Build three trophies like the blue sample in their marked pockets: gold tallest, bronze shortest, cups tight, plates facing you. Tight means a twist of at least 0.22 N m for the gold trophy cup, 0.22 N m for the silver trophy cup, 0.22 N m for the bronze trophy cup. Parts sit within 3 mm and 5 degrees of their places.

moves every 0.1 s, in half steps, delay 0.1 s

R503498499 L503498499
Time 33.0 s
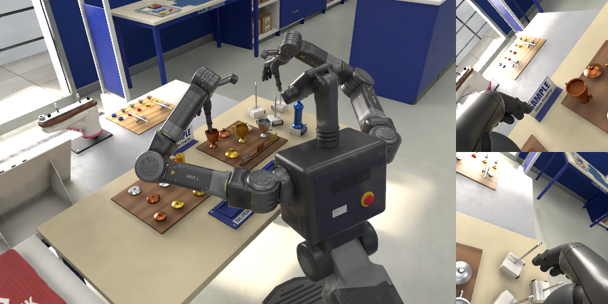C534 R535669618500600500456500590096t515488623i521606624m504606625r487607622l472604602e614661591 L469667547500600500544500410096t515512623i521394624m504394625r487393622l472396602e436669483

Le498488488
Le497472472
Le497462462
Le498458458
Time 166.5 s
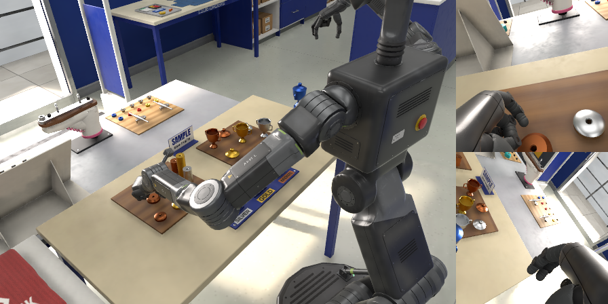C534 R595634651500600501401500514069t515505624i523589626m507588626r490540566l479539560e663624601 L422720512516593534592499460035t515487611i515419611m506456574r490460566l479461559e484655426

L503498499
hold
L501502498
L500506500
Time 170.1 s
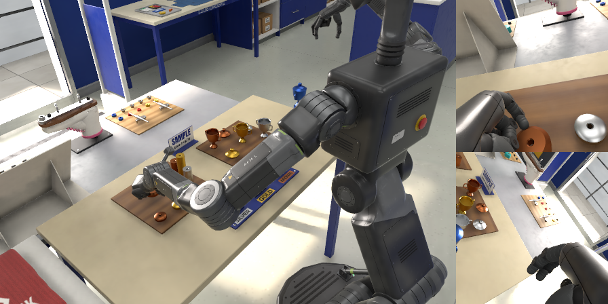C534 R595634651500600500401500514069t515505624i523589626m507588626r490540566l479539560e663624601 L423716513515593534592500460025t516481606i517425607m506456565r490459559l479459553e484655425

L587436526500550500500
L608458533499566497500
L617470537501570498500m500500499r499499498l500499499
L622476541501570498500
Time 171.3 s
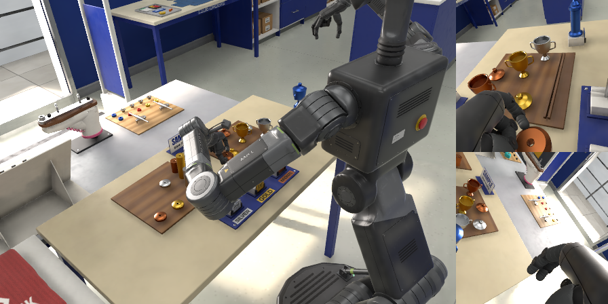C534 R595634651500600501401500514069t515505624i523589626m507588626r490540566l479539560e663624601 L492697533537593493483500401026t516481607i517425608m506455563r490458556l478458551e481655434

L622480539500566500500
L623482537500564500500
L623482537500564500500
L610488532498558499500
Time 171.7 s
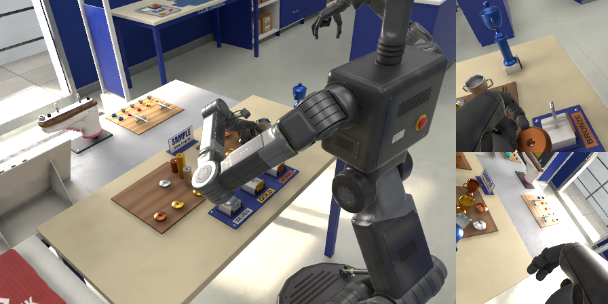C534 R595634651500600500401500514069t515505624i523589626m507588626r490540566l479539560e663624601 L517694541530593477440500420026t516481607i517425608m506455563r490458556l478458551e482662455

L582502522500544500500
L547510512501526498500
L521508502
hold
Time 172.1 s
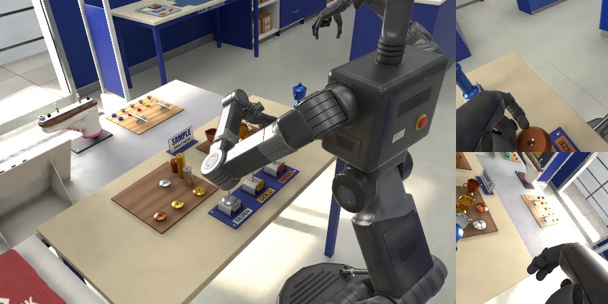C534 R595634652500600500401500514069t515505624i523589626m507588626r490540566l479539560e663624601 L532694545523592469420499440026t516481607i517425608m506455563r490458556l478458551e486666473

hold
hold
hold
hold
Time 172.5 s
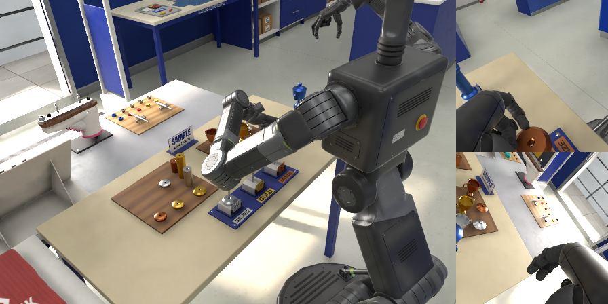C534 R595634651500600500401500514069t515505624i523589626m507588626r490540566l479539560e663624601 L532694545523592469420500440026t516481607i517425608m506455563r490458556l478458551e487666473

L497498497
hold
hold
hold
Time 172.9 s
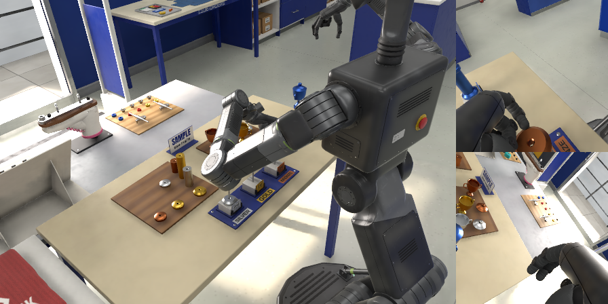C534 R595634651500600500401500514069t515505624i523589626m507588626r490540566l479539560e663624601 L532694545523592469420500439026t516481607i517425608m506455563r490458556l478458551e487666473

hold
L499498497498500499500
L499498497495500496500
L499500497494500493500
L499506497
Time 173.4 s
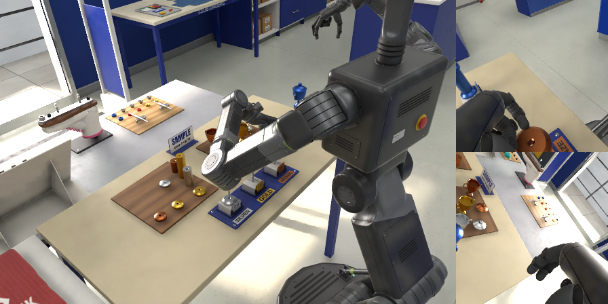C534 R595634651500600500401500514069t515505624i523589626m507588626r490540566l479539560e663624601 L532694545525591467420500439026t516481607i517425608m506455563r490458556l478458551e487666473

L499510497
L501512498
L501510498
L499508497
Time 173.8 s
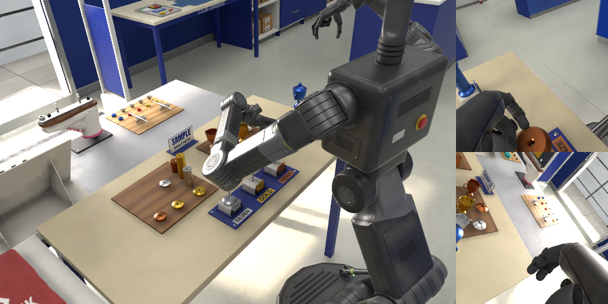C534 R595634651500600500401500514069t515505624i523589626m507588626r490540566l479539560e663624601 L532697545526591466420500439026t516481607i517425608m506455563r490458556l478458551e487667473

L499504497
hold
hold
L500518496
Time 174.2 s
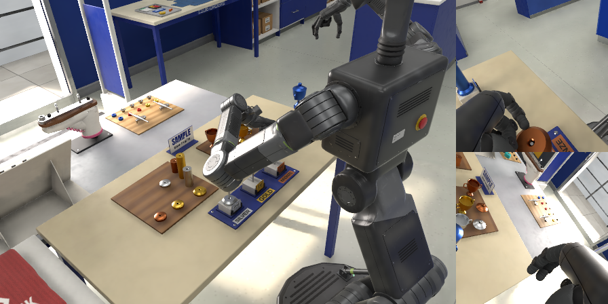C534 R595634652500600500401500514069t515505624i523589626m507588626r490540566l479539560e663624601 L532698545526591466420500439026t516481607i517425608m506455563r490458556l478458551e488667473

L500538496
L500554496
L499554497
L499554497
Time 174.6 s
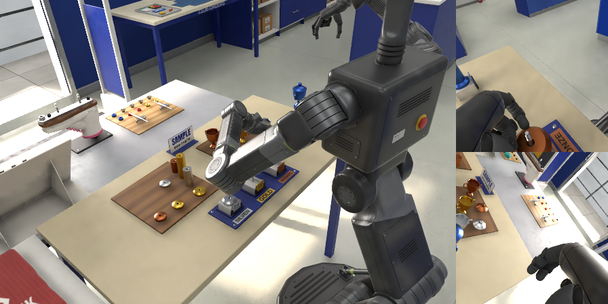C534 R595634652500600500401500514069t515505624i523589626m507588626r490540566l479539560e663624601 L532706545526590466420500440026t516481607i517425608m506455563r490458556l478458551e489669472

L499550497
L499540497
L499526497t501497500i500504499
L499514497t500499500i500501500
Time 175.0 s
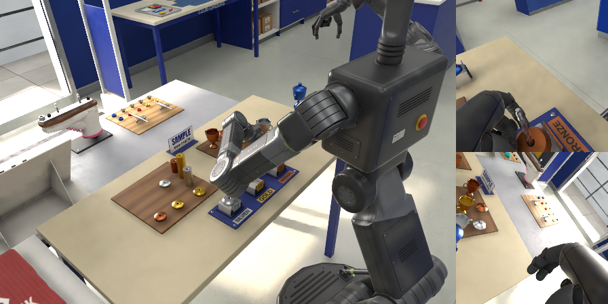C534 R595634652500600500401500514069t515505624i523589626m507588626r490540566l479539560e663624601 L532716545526590466420501439026t516481607i517425608m506455563r490458556l478458551e492672472

Lt500501500i500499500
Lt499502500i500498500
Li500497500
L501500498t500503501i500497500
Lt499505504i499496504m500501504r500500503l501502502
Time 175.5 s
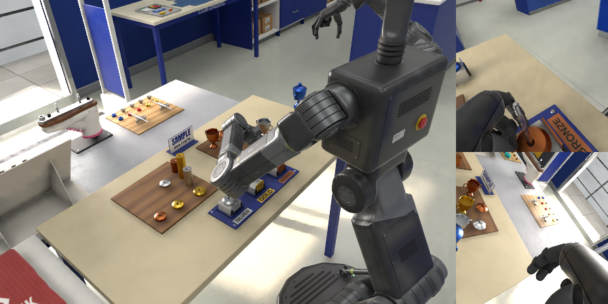C534 R595634651500600500401500514069t515505624i523589626m507588626r490540566l479539560e663624601 L532717545526591467420501439028t516482607i517423608m506455563r490458556l478458551e493673472

Lt499504503m500502507r500501504l500501503
Lt499503502m500502507r500502507l501502505
L499488497m500500506l500501503
L499464497m500499504r500500504
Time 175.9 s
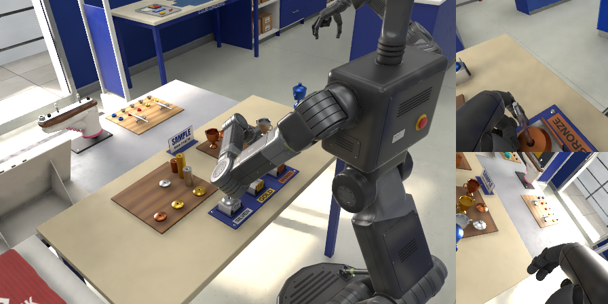C534 R595634652500600500401500514069t515505624i523589626m507588626r490540566l479539560e663624601 L532717545526591467420500439033t515486610i516419612m506457569r490459560l478459554e493673472

L499436497m500499503r500500502l501501503e480478502
L499412497r500500502
L493400495m500500501r500500502
L478398491500498500500l500500502
